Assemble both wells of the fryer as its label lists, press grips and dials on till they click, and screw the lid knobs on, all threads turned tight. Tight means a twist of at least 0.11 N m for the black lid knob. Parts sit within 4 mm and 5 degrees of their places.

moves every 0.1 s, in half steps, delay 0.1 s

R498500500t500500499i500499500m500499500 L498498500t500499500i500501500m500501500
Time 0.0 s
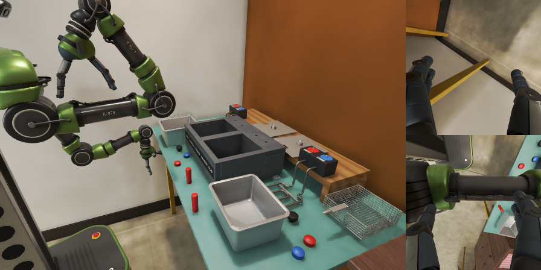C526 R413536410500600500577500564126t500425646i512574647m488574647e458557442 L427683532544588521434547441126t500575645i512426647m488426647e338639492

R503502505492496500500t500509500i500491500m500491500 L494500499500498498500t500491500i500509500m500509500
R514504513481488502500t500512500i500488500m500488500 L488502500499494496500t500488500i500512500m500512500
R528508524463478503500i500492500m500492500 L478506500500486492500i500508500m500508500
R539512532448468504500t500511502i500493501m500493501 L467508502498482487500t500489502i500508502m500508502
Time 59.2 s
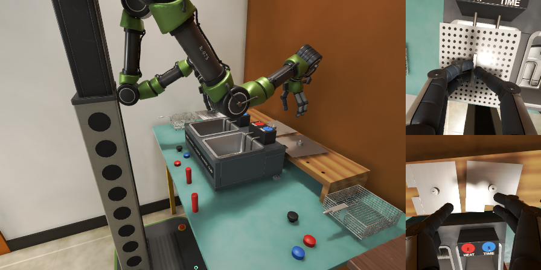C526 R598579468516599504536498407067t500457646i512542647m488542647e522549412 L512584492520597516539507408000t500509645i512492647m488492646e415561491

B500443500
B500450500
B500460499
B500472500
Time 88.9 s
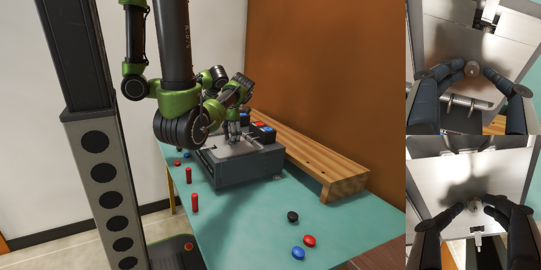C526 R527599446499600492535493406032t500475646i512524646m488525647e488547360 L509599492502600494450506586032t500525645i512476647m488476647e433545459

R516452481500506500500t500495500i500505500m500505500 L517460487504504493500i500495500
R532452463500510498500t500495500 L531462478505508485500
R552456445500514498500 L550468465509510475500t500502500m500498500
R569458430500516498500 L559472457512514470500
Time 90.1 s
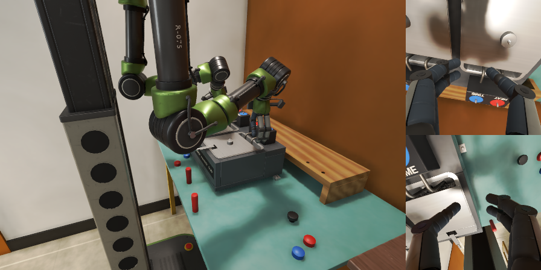C526 R549585424499600493516494402043t500469646i512529646m488530647e486547358 L524588483525597501461509592043t500531646i512471647m488471647e431545463

R498498500500500498500
hold
hold
hold
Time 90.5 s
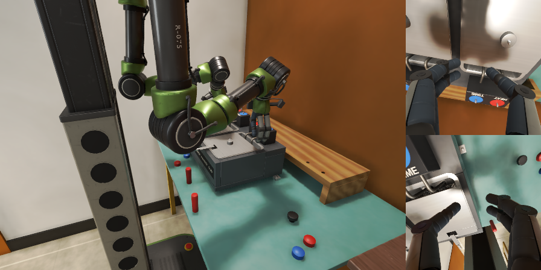C526 R549585424499600493516494402043t500469646i512529646m488530647e486547358 L524588483525597501461509592043t500531646i512471647m488471647e431545463

B495503500
B485508500
R494498499 B474514500
R488496500 B464520500
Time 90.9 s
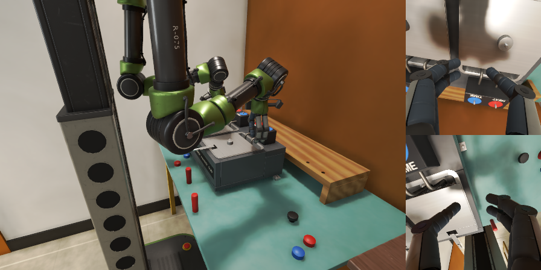C526 R546586424499600494516494402043t500469646i512529646m488530647e483547358 L521588484525597501461509592043t500531646i512471647m488471647e428545463

B456524501
B449528501
B444530501
B442532500
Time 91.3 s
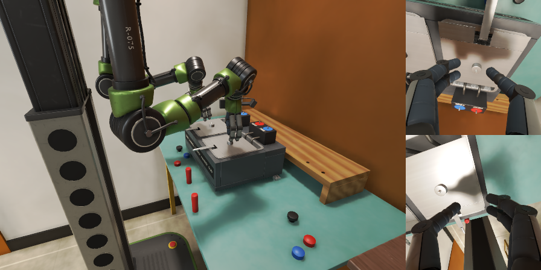C526 R522585428500600493516494402043t500469646i512529646m488530647e462547361 L497588487525597501461509592043t500531646i512471647m488471647e407545466

B442532501
B444531501
B447529501
B452526500
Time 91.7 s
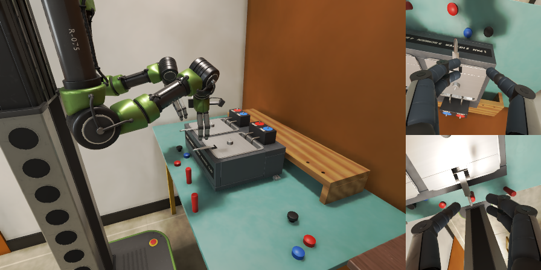C526 R495585432500600493517493402043t500469646i512529646m488530647e435547365 L469588491525597501461509592043t500531646i512471647m488471647e380545470

B459522500
B469517500
B479512501
B490506500
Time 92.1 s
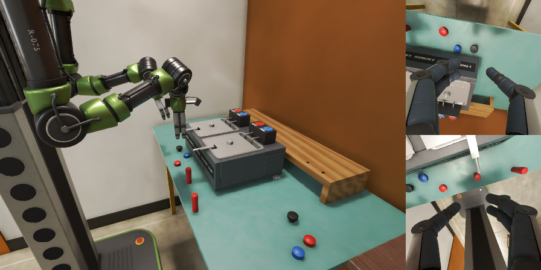C526 R477585435500600493517493402043t500469646i512529646m488530647e415547368 L452588494526597501461509592043t500531646i512471647m488471647e360545473

hold
hold
hold
hold
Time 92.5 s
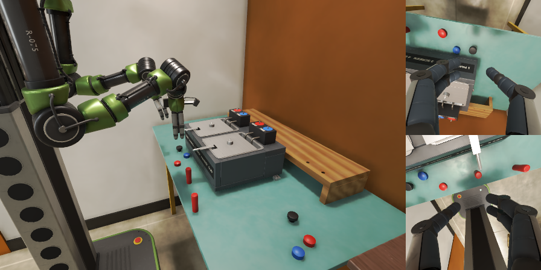C526 R476585435499600493517494402043t500469646i512529646m488530647e413547369 L450588494525597501461509592043t500531646i512471647m488471647e358545474

hold
hold
R496504499 L498504500
R500518500e502518500 L500518500e502518500
